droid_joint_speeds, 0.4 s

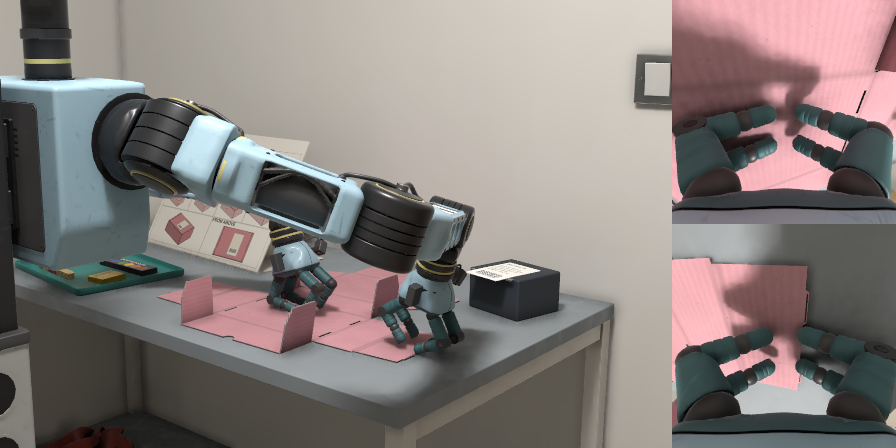R joints 56 54 -67 84 -94 76 -69, 502 -274 0, -1 26 -96, 5 -96 -26, 20, tips 19 -17 109, 19 19 110, -19 19 110, -19 -17 109. L joints 67 16 -84 71 -100 66 -35, 521 -23 -3, 3 -33 -94, 5 -94 33, 15, tips 19 17 109, 19 -14 106, -19 -14 106, -19 17 109. Torso joints 648. Base. Camera -595 -1122 485, 72 67 -20, 68 -73 0

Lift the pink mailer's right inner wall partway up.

[0.06, 0.02, 0.03, 0.08, 0.02, 0.08, 0.07, 0.95, 0.000, 0.000, 0.000, 0.000, -0.005, -0.003, 0.000, -0.003, -0.002, 0.000, 0.000, 0.000, 0.00, 0.00, 0.00, 0.00, 0.00, 0.00, -0.01, 0.80, 0.000, 0.000, 0.000, 0.000, -0.006, 0.005, 0.000, -0.006, 0.007, 0.000, 0.000, 0.000, 0.000, 0.000, 0.000, 0.000]
